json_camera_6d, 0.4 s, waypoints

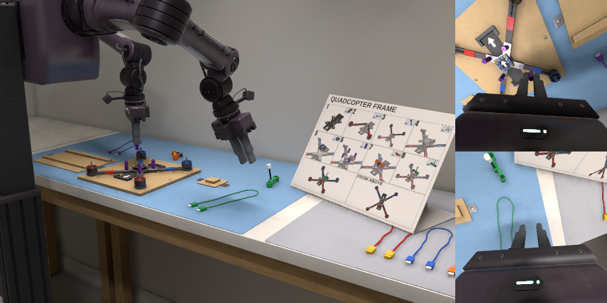R 51 19 1309, 39 88 28, 67 -6 -74, 22. L -301 -37 1635, 0 96 28, -33 -26 91, 10. Base. Camera 494, -1 -96 -26
{"right": {"position": [0.051, 0.019, 1.309], "rotation": [0.635, -0.474, 0.610, 0.670, -0.057, -0.741], "gripper": 0.022}, "left": {"position": [-0.301, -0.037, 1.635], "rotation": [-0.942, 0.092, -0.322, -0.335, -0.261, 0.905], "gripper": 0.010}, "base": [0.000, 0.000, 0.000]}

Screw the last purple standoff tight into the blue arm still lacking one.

{"right": {"position": [0.050, 0.017, 1.310], "rotation": [0.635, -0.476, 0.609, 0.669, -0.056, -0.741], "gripper": 0.022}, "left": {"position": [-0.289, -0.006, 1.618], "rotation": [-0.927, 0.099, -0.363, -0.376, -0.248, 0.893], "gripper": 0.000}, "base": [0.000, -0.001, 0.000]}
